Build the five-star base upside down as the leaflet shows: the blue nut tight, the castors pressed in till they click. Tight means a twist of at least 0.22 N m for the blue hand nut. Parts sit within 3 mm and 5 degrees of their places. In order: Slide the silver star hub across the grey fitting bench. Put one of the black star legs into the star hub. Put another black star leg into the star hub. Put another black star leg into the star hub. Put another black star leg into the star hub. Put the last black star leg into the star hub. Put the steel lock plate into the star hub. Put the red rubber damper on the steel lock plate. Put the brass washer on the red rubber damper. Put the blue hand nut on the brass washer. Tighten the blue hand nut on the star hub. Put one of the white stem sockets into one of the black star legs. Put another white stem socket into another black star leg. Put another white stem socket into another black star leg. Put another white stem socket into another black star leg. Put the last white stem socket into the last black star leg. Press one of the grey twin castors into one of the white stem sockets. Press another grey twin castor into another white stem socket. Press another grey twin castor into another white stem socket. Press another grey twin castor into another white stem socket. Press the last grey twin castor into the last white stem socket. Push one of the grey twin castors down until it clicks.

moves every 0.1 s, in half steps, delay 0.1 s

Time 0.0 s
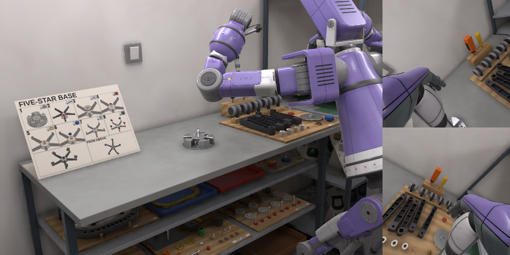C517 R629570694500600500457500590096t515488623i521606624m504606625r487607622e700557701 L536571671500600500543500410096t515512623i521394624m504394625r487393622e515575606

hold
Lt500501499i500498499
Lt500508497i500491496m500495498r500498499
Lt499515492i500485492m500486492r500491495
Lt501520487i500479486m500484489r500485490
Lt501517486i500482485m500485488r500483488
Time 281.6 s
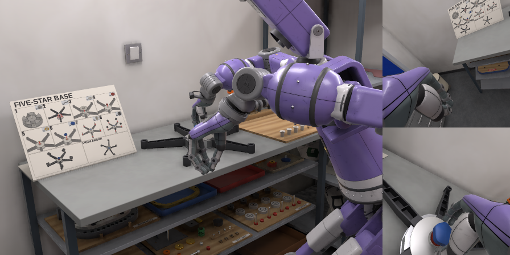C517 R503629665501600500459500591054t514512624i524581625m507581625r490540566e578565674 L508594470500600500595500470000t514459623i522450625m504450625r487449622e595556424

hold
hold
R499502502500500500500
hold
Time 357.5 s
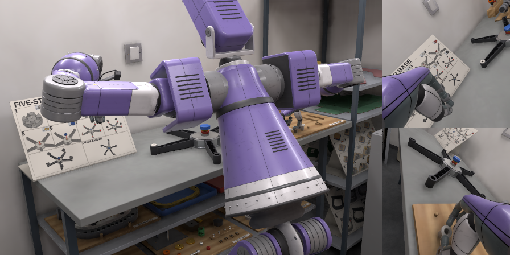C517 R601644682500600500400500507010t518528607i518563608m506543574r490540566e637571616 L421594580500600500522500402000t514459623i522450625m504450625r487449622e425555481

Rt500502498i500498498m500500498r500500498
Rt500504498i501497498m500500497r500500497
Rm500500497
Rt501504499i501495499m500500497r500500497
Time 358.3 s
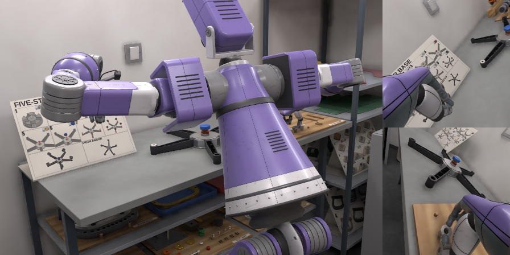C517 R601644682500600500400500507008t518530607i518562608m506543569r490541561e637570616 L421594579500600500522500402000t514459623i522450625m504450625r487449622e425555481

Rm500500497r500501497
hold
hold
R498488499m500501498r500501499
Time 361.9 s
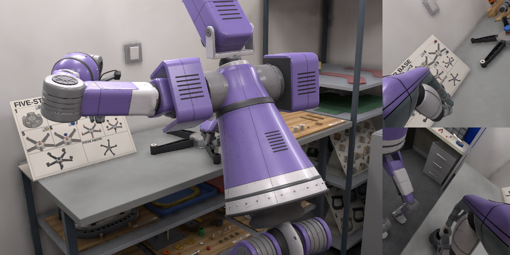C517 R517635610513599508425515435008t518530607i518562608m506544563r490542556e598573645 L421594579500600500522500402000t514459623i522450625m504450625r487449622e425555481

R499504502494502493500
R498504499494500493500
R497504501495500496500
R499504502495502496500
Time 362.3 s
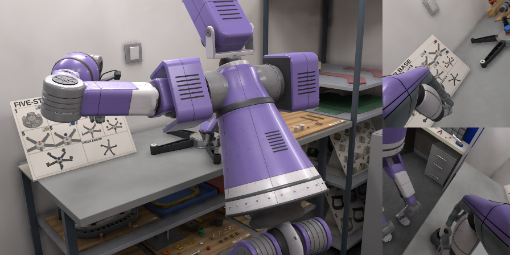C517 R517636611517598504426515435008t518530607i518562608m506544563r490542556e596573645 L421594580500600500522500402000t514459623i522450625m504450625r487449622e425555481

R499504502493502495500
R500506500
R500508500
R500510500
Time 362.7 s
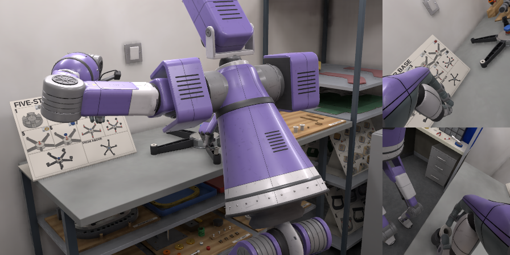C517 R517637611520598500425515435008t518530607i518562608m506544563r490542556e595574645 L421594580500600500522500402000t514459623i522450625m504450625r487449622e425555481

R500510500
R500512500
R500514500
R499498497
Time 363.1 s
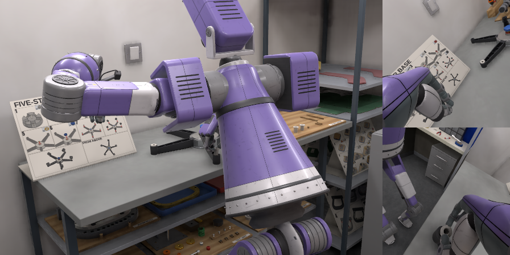C517 R517639611520598500425515435008t518529607i518561607m506544563r490542556e595575645 L421594580500600500522500402000t514459623i522450625m504450625r487449622e425555481

R499492497
hold
hold
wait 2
R500490500
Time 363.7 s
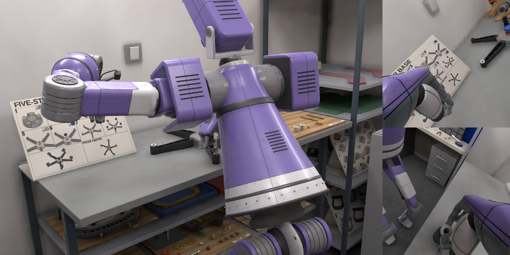C517 R517638611520598500425515435008t518530607i518561608m506544563r490542556e595575645 L421594580500600500522500402000t514459623i522450625m504450625r487449622e425555481

R500484500
R500486500
hold
hold
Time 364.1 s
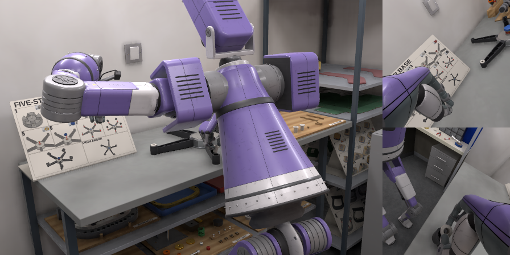C517 R517636611520598500425515435008t518530607i518561608m506544563r490542556e595574645 L421594579500600500522500402000t514459623i522450625m504450625r487449622e425555481

hold
R500500500498500495500
R500500500497502492500
R497502501497502488500
R498502499494504482500
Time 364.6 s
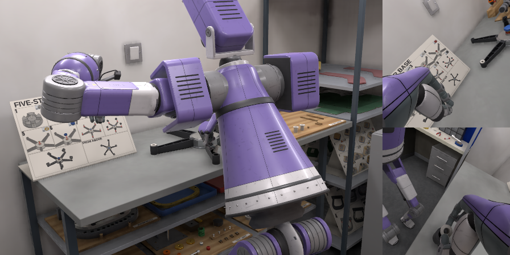C517 R517636611523597499425517436008t518530607i518561608m506544563r490542556e594574646 L421594580500600500522500402000t514459623i522450625m504450625r487449622e425555481

R498502499493504480500
R497502501493504480500
R497502501493504480500
R498502499494504482500
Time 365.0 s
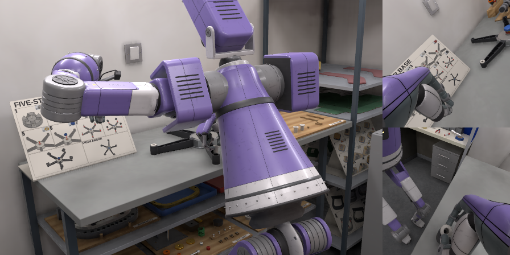C517 R517636611537593494427525437008t518530607i518561608m506544563r490542556e587574647 L421594579500600500522500402000t514459623i522450625m504450625r487449622e425555481

R498500499497502488500
R500500500499502493500
hold
hold
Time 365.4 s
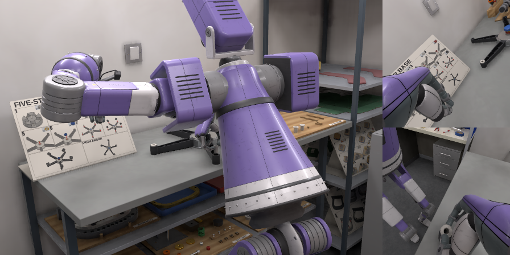C517 R517636610544589491428529438008t518530607i518561608m506544563r490542556e583574648 L421594580500600500522500402000t514459623i522450625m504450625r487449622e425555481

hold
R500502500501500498500
R499504502502500496500
R499506502500500496500
R499508502500500496500
R500508500502500496500
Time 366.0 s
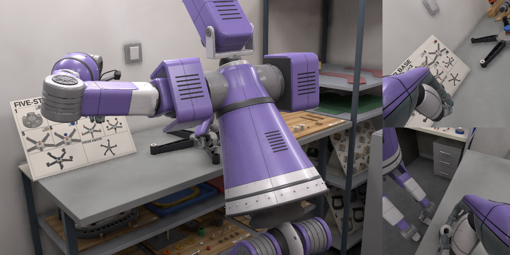C517 R517637611546588491428531438008t518530607i518561608m506544563r490542556e582574648 L421594579500600500522500402000t514459623i522450625m504450625r487449622e425555481

R498510499
R498510499
R500512500
R502512501
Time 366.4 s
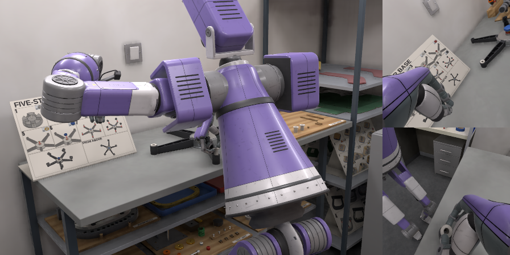C517 R517638611547588492429533438008t518530607i518561607m506544563r490542556e581574648 L421594580500600500522500402000t514459623i522450625m504450625r487449622e425555481

R500500500
R502498496
hold
hold
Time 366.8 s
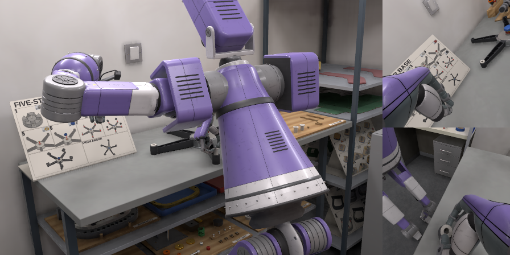C517 R517638611547588492429533438008t518530607i518561608m506544563r490542556e581574648 L421595580500600500522500402000t514459623i522450625m504450625r487449622e425555481

hold
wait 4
R503504499
R500502500
R500500500
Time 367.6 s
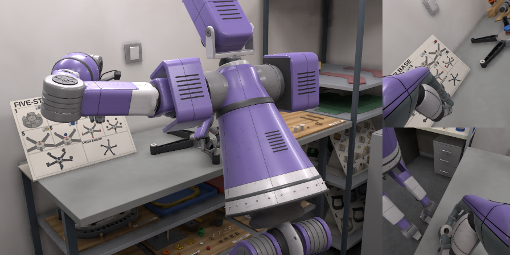C517 R517638611547588492429533438008t518530607i518561608m506544563r490542556e581574648 L421594580500600500522500402000t514459623i522450625m504450625r487449622e425555481

R503500499
hold
R500502500
R500504500
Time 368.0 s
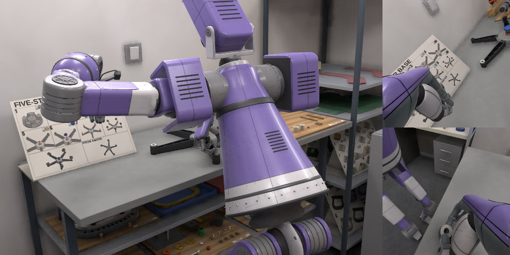C517 R517638611547588492429533438008t518530607i518561608m506544563r490542556e581574648 L421594580500600500522500402000t514459623i522450625m504450625r487449622e425555481

R500504500
R500504500
hold
R502500496
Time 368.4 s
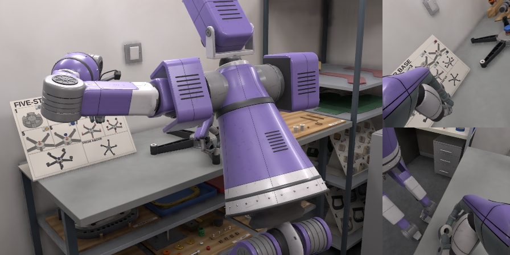C517 R517639611547588492429533438008t518530607i518561607m506544563r490542556e581575648 L421594580500600500522500402000t514459623i522450625m504450625r487449622e425555481

hold
R501502498
R502504501
R502504501
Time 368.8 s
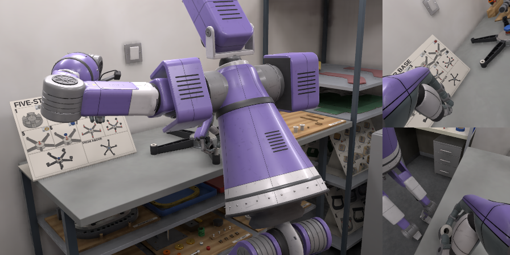C517 R517638611547588492429533438008t518530607i518561608m506544563r490542556e581574648 L421594580500600500522500402000t514459623i522450625m504450625r487449622e425555481

R500506500
R501504498
R500500496t499504497i500497499m500501499r499501499
R501500498
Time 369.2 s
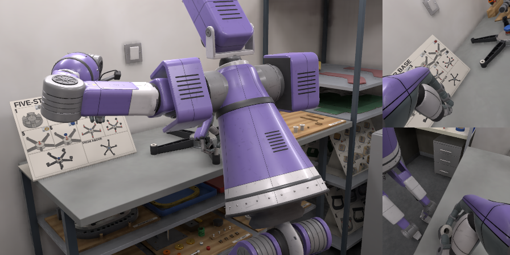C517 R517639611547588492429533438008t518530607i518561607m506544563r490542556e581575648 L421594580500600500522500402000t514459623i522450625m504450625r487449622e425555481

R500502500
R499504502
hold
R500504500
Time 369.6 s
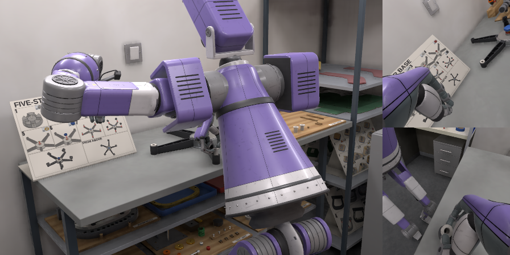C517 R517638611547588492429533438008t518530607i518562607m506545562r489543556e581575648 L421594579500600500522500402000t514459623i522450625m504450625r487449622e425555481

R496502498
R498500499
R500502500
hold
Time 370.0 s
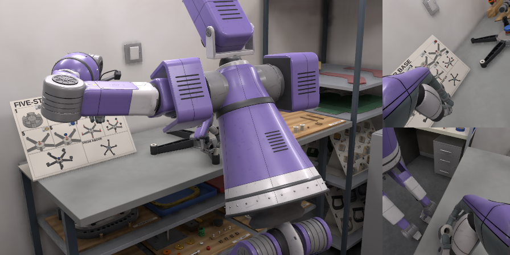C517 R517638611547588492429533438008t518530607i518562608m506545562r489543556e580575648 L421594580500600500522500402000t514459623i522450625m504450625r487449622e425555481

R502504501
hold
R500504500
R499502502
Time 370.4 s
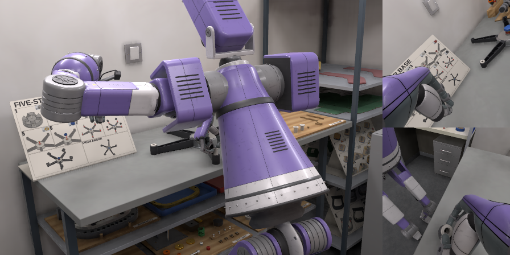C517 R517639611547588492429532438008t518530607i518562607m506545562r489543556e581575648 L421594579500600500522500402000t514459623i522450625m504450625r487449622e425555481

R502500501
hold
R500502500
R500504500
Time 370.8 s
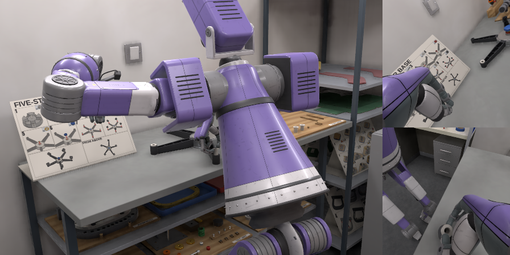C517 R517638611547588492429533438008t517531606i518562608m506545562r489543556e581575648 L421594580500600500522500402000t514459623i522450625m504450625r487449622e425555481

hold
R499504497
hold
R501500498
R503500499
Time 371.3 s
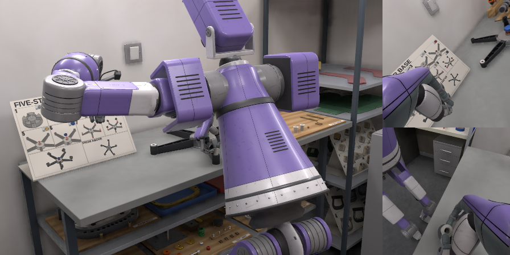C517 R517639611547588492429533438008t517530606i518562608m506545562r489543556e581575648 L421594580500600500522500402000t514459623i522450625m504450625r487449622e425555481

R503502499
R502504501
hold
hold
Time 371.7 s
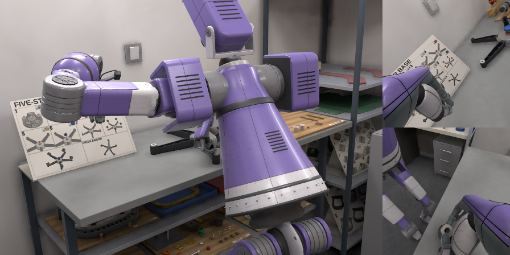C517 R517639611547588492429533438008t517530606i518562608m506545562r489543556e581575648 L421594579500600500522500402000t514459623i522450625m504450625r487449622e425555481

R503502497
hold
R503502499
R500502500
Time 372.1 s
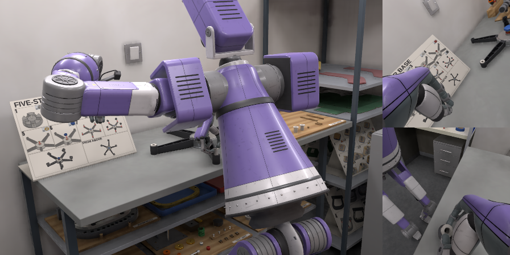C517 R517639611547588492429532438008t517531606i518562608m506545562r489543556e581575648 L421594580500600500522500402000t514459623i522450625m504450625r487449622e425555481

hold
R500504500
R501504498
R502502494
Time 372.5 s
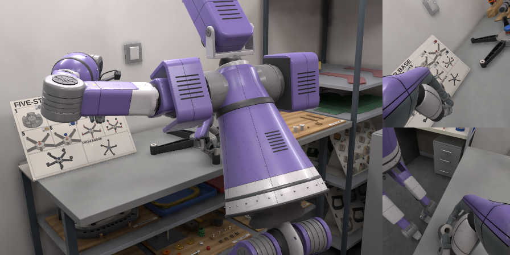C517 R517639611547588492429533438008t517530606i518562608m506545562r489543556e581575648 L421594580500600500522500402000t514459623i522450625m504450625r487449622e425555481

R502500496
R500502500
hold
hold
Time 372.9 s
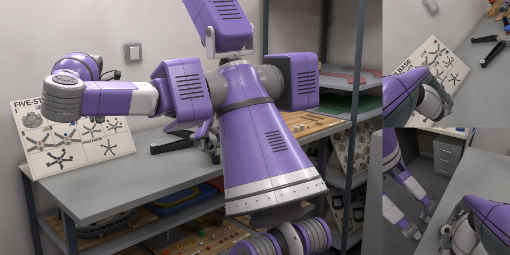C517 R517639611547588492429533438008t517531606i518562608m506545562r489543556e581575648 L421594580500600500522500402000t514459623i522450625m504450625r487449622e425555481

R502504501
R501502498
R500500496
hold
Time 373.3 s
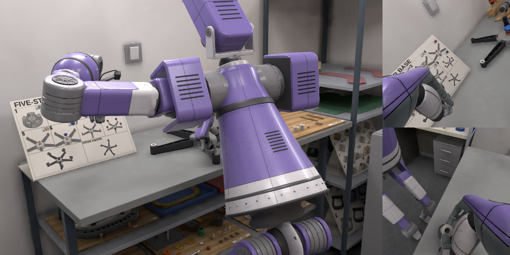C517 R517639611547588492429533438008t517531606i518562608m506545562r489543556e581575648 L421594580500600500522500402000t514459623i522450625m504450625r487449622e425555481

R500502500
R500504500
hold
R500504500
